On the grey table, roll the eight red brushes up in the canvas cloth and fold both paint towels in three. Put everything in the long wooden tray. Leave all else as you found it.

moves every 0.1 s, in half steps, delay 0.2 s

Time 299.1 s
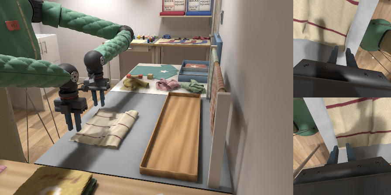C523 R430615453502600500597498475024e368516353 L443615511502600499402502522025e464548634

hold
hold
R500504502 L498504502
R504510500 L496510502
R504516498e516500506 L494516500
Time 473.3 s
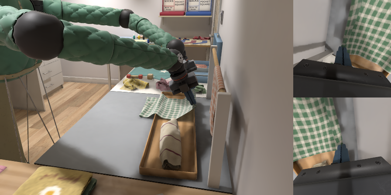C523 R552602486547588507588455485002e434517401 L560602534542589484412544515002e466523644

R508496498 L508496498
R498494500500500498500 L498496502
R488494502 L488494504
R478494506 L476494506
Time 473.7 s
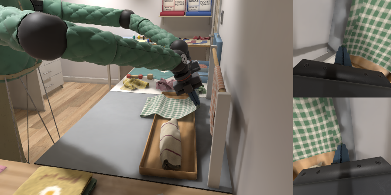C523 R555602485547588507587454485002e435517402 L564603533542589484412545515002e467523643

R470494508e502504504 L470494506
R466494508e502498502 L466494506
R468494508e502502502 L468494508e498502504
R474496506 L474496508
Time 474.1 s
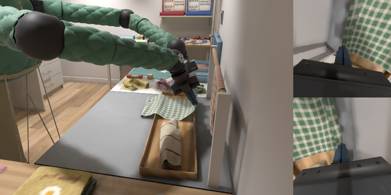C523 R551602486548588507587454485002e433516400 L559602534543589484412545515002e465522647

R482494506 L482494504
R490498502
R494498502
hold
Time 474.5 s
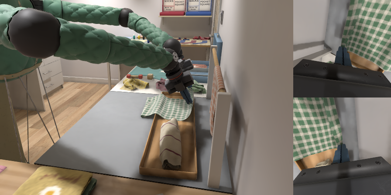C523 R546601487548588507587454485002e432515398 L555601535543589484412545515002e465522649

L496496502
L496496502
hold
hold
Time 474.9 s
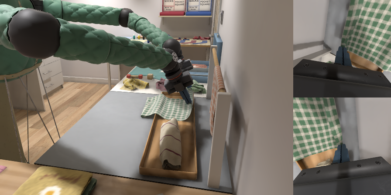C523 R546601487548588507587454485002e432515398 L555602535543589484412545515002e465522649

hold
R492500502500500506500 L492500502500500504500
R486502504502500512500 L486502502502500510500
R478506506504500518500 L478506506504500518500
R472510506506500524500 L472508506506500526500
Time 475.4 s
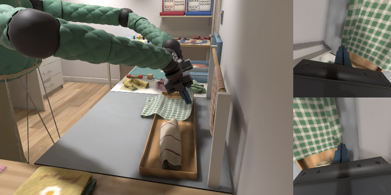C523 R545602487545589507589456485002e432515399 L554602536541590484411543515002e465522649

R468512506506500528500 L470512508506500530500
R468510508508500530500 L468512506506500530500
R470510508506500530500 L470512508506500528500
R472510506506500528500 L472510506506500526500
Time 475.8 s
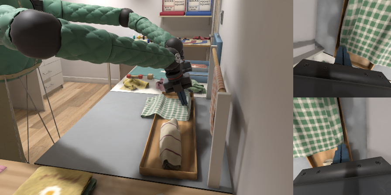C523 R540604488529595511595473483002e433517400 L548605537524596487405526517002e466522646

R472510506506500526500 L474510506506500526500
R474510504506500524500 L474510506506500526500
R474510506506500526500 L474510506506500526500
R476512506504500526500 L476510506506500524500
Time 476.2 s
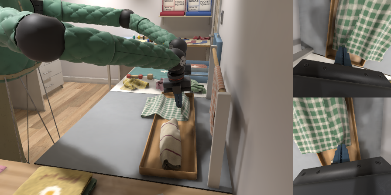C523 R535607489511598516598492482002e434519402 L543607538505599491402507518002e467524643

R476512506506500526500 L478510508506500524500
R478510506506500526500 L478510506506500526500
R478510504506500526500 L478512506506500526500
R480510506504500526500 L478512504506500526500
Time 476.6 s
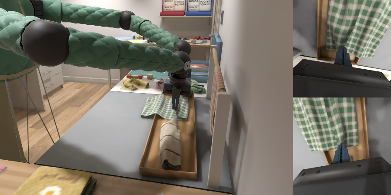C523 R530610490493598520598511482001e436523405 L539610539488599495402489517002e468526638

R482510504504500524500 L482512504506500524500
R486510504504500520500 L486510504506500520500
R488514502504500518500 L490512504506500518500
R490514502504500516500 L490514502504500516500
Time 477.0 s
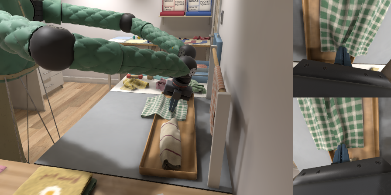C523 R527613491476594523594529483001e438527409 L535613540470595499406471517002e469529632

R494514502502500512500e522520542 L492516502504500512500
R496514502502500510500e516520538 L496514504502500508500
R500512502 L498512500
R500512500 L500510500500500502500
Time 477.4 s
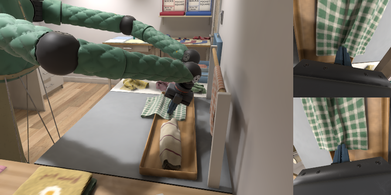C523 R526617491466591525591538484001e440529413 L534617540460592502409461515002e469532627

R500506500 L502508500
R500504500 L502504502
R500502500
hold
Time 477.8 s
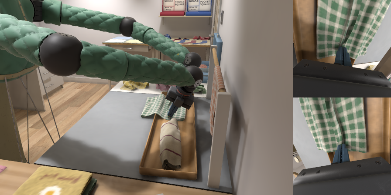C523 R526619491465590526590540484001e440531414 L535619540459591502410459516002e469533626

hold
hold
R498496500498498500510 L496500502500500500506
R496494502498498500515 L496498502500500500514
R494492502496498500500 L494498502
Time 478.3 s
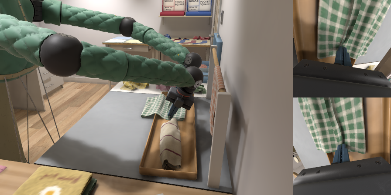C523 R526620491465590526590540484001e441531415 L535619540459591502410459516002e469533626

R494494502496498500505 L494496502500500500520
R494494502 L492494502
R492494502498500500500 L492492502
R490494502 L490494502
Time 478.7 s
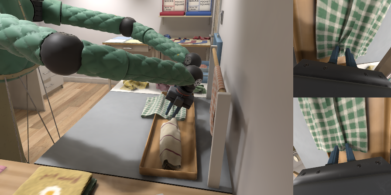C523 R526619492464590523590540485022e441530415 L534619540459591502410459516022e469533626

R488496504 L490496502
R488496502 L488496504
R486496502 L486496504
R486496504 L486496504
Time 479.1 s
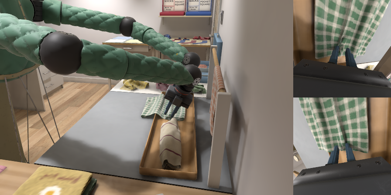C523 R524619492464591523590540484022e440530413 L532619540459591502410459516022e469533628

R484498504 L484498504
R484496504 L484498504
R484494504 L484496504
R484488504498500498500 L484488504500500496500
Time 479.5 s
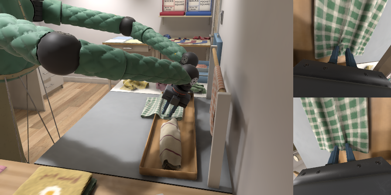C523 R521619492464591523590540484022e439530412 L529619541459591502410459516022e468533631

R484480502498500496500 L484478504498500494500
R484470504498500492500 L484470504498500492500
R482466506498500488500 L482468506498500490500
R476470506498500486500 L476470506496500486500e498482522
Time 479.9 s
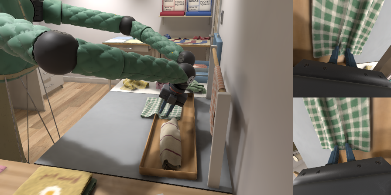C523 R518616493466592522591538484022e438527408 L527616541461592501409462516022e467531636

R470476508496500484503 L468474506496500484503e494486530
R464478508496500484500 L464478508496500482500e490490536
R460478510496500482504 L460482510496500482500
R458484510496500482500 L458484510496500484500
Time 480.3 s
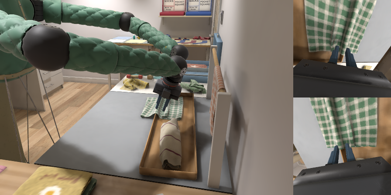C523 R513611494476595519595527483025e434523402 L522611543471596500406472517025e465526645

R460490510496500482500 L460488510496500484500
R464496508496500484500 L462496510496500484500
R466502508498500486500e494496492 L464502510496500486500
R466508512498498486500 L466508512496500488500
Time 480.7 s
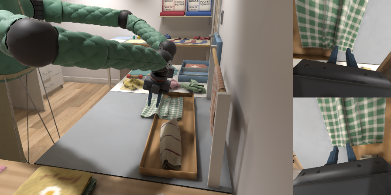C523 R505609496490598516598513482026e429520395 L513609545485599497403486517025e462524655

R466512512496500486500 L466512514496500486500
R468514512496500488500 L470516516496500488500
R472514512498500490500 L472514514498500490500
R478512508498500494500 L478510510498500492500
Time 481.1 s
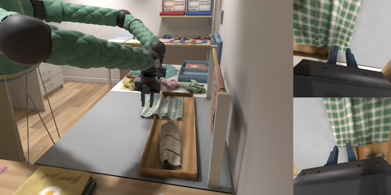C523 R499611498498599514598504482026e427518393 L507611547494600494402495517025e458525663

R484508504500500496500 L486506506
L494502502500500498500
R496500500500500498500
hold
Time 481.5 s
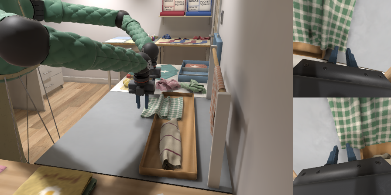C523 R495613500503599514598500482026e426519392 L504613549498600493402499518025e456526666

hold
R498506502496500498500 L494506502500500496500
R498516504494500496500 L490516504502500494500
R496526504492500494500 L488526506504500492500
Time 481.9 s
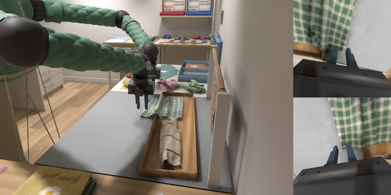C523 R495614500503599513598499482026e427519392 L504614549499600493402500517025e456526666

R496528504492500494500 L490528504504500492500
R496524502494500496500 L494526504502500494500
R498518500 L498520502
R500512498 L498514500
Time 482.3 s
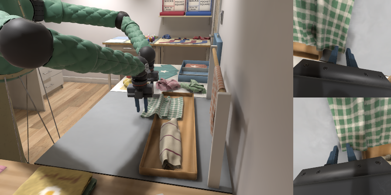C523 R495619500507599508598495483026e429521395 L502619550504600496402505518025e456528666

R498512500 L498512498
R498508500 L498508500
R498504500500500500497 L498504500500500500497
R498500500 L498500500500500500508
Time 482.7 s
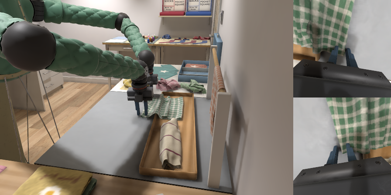C523 R495623500507599507598494483026e429523395 L502623550504600495402505517025e456530665

R498500500500500502494 L498500500500500502505
hold
R498502500500500502497 L500500500500500502504
R498502500500500502500 L500500500500500500506
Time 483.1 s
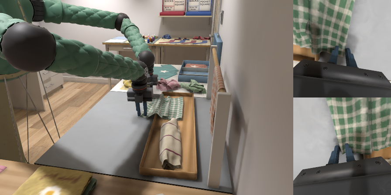C523 R495623500507600507598495483020e429523395 L502623550503600495402504517020e456530665

R498500500500500502496 L498500500502500502506
R498500500500500502500
R498502500502500502497 L498500500500500502497
R498502500502500502500 L498500500500500502500
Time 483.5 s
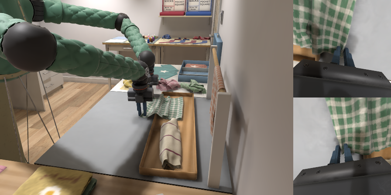C523 R495623500506600507598496483013e429523396 L502623550503600496402503518013e456530664

R498502500500500504497 L498500500500500502497
L498500500500500502500
R500502500500500502497 L498502500500500502497
L498502500500500502500
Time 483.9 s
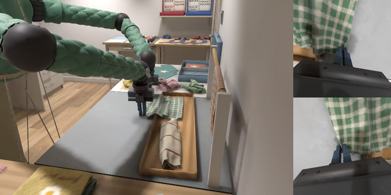C523 R495623500504600508598498483007e429523396 L503623550502600496402502517005e456530664

R498502500502500502500 L500500498500500502500
R498502500 L500500498500500502500
L500502498500500502500
R500502500500500502500 Le508502484
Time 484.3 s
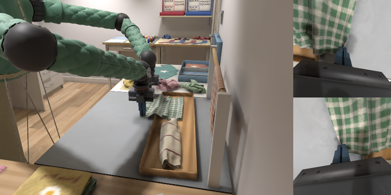C523 R495623500503600508598499482003e429523396 L503623550500600496402501517003e457530664

hold
hold
hold
R498498500 L498496500
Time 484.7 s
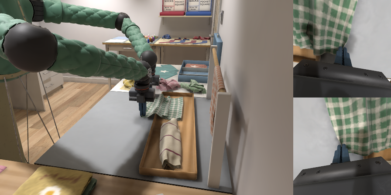C523 R496623500502600508598500482003e430524396 L503623550500600497402500517003e457529663

R498492500502500498500 L498492500
R498484500504500498500 L500482500498500502500
R496476500504500498500e498494496 L502474498
R496470500504500500500e500490498 L502468498498500500500
R496470500504500500500 L502470498
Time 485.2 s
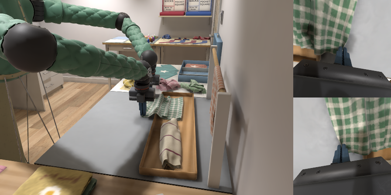C523 R496621500503599510598499482003e429522395 L504621550499600496402500517003e457528664

R498470500 L504470500
R502472500 L504472498500500502500
R506470500500500502500 L506470498
R508470498500500504500 L506470498500500504500
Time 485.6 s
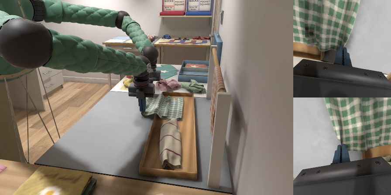C523 R496615500503599512598499482003e428520393 L504615549499600495402500517003e457525665

R508468498502500506500 L508470498502500504500
R510470498 L508470498502500504500
R512472496500500504500 L510470496502500504500
R514472496500500504500 L514470496500500504500
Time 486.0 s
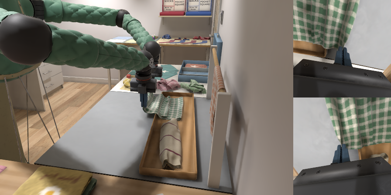C523 R498610500500599513598503482002e428517393 L506610549496600496402497517003e458523664

R516470496500500504500 L518472496500500504500
R520474496502500504500 L520474496502500504500
R522476496502500506500 L522476496502500506500
R524480494 L524478494502500506500
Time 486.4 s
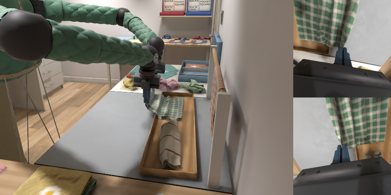C523 R501604499497599513598505482002e429515394 L510605548493600496402494517003e459521661

R528480492500500506500 L528482492500500506500
R532482492502500506500e522502528 L532482492502500506500
R536484492502500506500 L536486494502500506500
R536486492502500506500 L538486492502500506500
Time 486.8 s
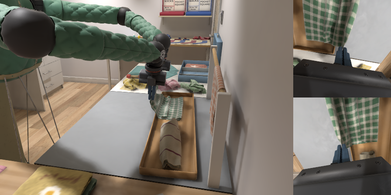C523 R507601497493599514598510482002e431514397 L516601547489599497402489517003e462520657

R530490494502500506500 L530490492502500506500
R520492494500500504500 L522490494
R508494498
R502494500 L502494500500500500500
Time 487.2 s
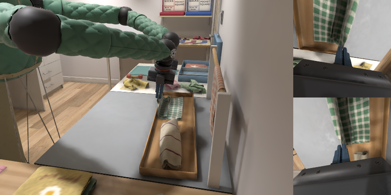C523 R515599496488598515597515483002e433514400 L523599545484599498403484517003e464519651

R498496502500500500500
L498496502
hold
hold
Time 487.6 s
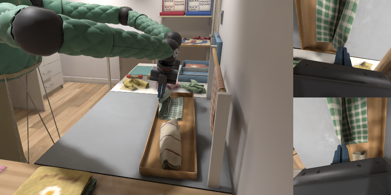C523 R515598496488598515597515483002e434514400 L524598545484599498403484517003e464519651

hold
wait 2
R504498498500500502500 L506498498500500502500
R514500496500500504500 L514500496500500506500
R526504494502500508500 L526504494502500508500
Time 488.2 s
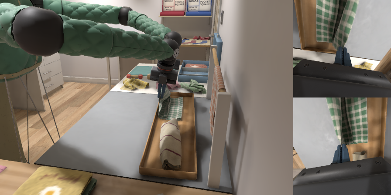C523 R515598496488598515597515483002e434514401 L524598545484599498403484517003e464519650

R534508492502500510500 L536508492502500510500
R538508492502500512500 L538508490502502510500
R536508492502500512500 L536510492502500510500
R532510492502502510500 L532512494504500510500
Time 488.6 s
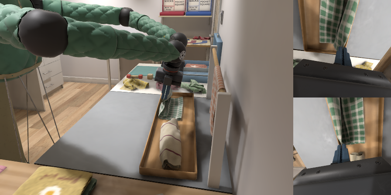C523 R521600494481597516596521483002e437517406 L530600544477597499404478517003e467521642

R526516494502502508500 L528516494504500510500
R524520494502500510500 L526518494502502508500
R524524496502500510500 L526522494502502508500
R522524496502502508500 L524526496502502508500
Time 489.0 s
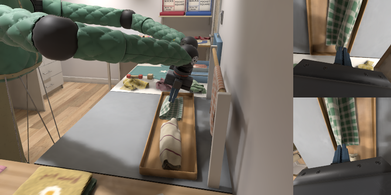C523 R529604493473595518594530483002e441521412 L538604542469595501406469517003e469524633

R518526496502502508500 L520526496502500508500
R516528496500500508500 L516528496502500508500
R512526498500500506500 L512528498502500506500
R510526498500500504500 L510528498502502504500
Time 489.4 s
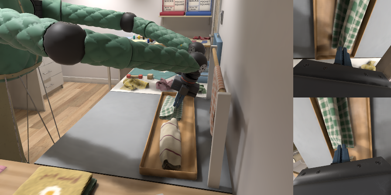C523 R533610491467592520592536483002e444526419 L543609541464593503408464517003e471528623

R508528496500500504500 L510526500500500504500
R506522500500500504500 L506522498500500504500
R504514500 L502516500
R502506500 L500506500
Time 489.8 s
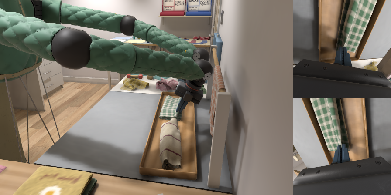C523 R536616491464591520590540483002e446530424 L545616540460592503410460517003e471532616

hold
hold
hold
hold
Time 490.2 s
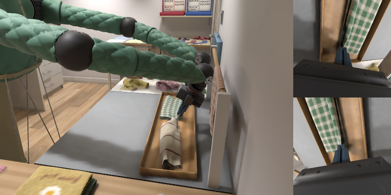C523 R536618491463591520590540483003e446530425 L546618540460591504410460517003e471533616

hold
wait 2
R498496500500500500505 L498496502500500500510
R500496500500500500511 L500496502500500500511
R502496500500500498500 L502498500500500498500
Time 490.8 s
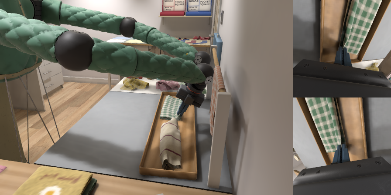C523 R536618491464591520590540483003e446530425 L546618540460591504410460517003e471533615

R502498500500500496504 L504498498500500496505
R504498500500500496500 L504498500500500496500
R506498500498500496500 L504496500498500496500
R508496500498500494500 L506498500498500494500
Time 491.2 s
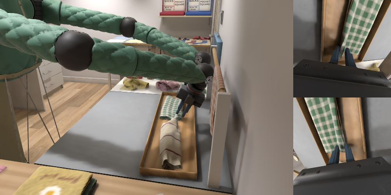C523 R537618491465591520591539483018e446530425 L547618540461592504410461517019e471533615

R508496498498500492500 L508498500498500492500
R510498496498500492500 L510498498498500492500
R510498496498500492500 L510496498498500492500
R510496498498500492500 L510496498498500492500
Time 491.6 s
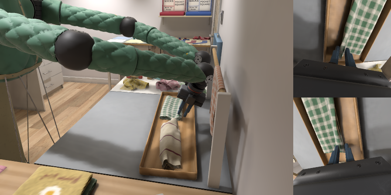C523 R539618490469593519592534482018e446530425 L549618540465594502408465518019e471532616

R508494500498500492500 L508496498498500492500
R506488500498500492500 L504490500498500492500
R502482500498500492500 L502482500498500492500
R500470500498500492500e506490510 L500470502498500492500
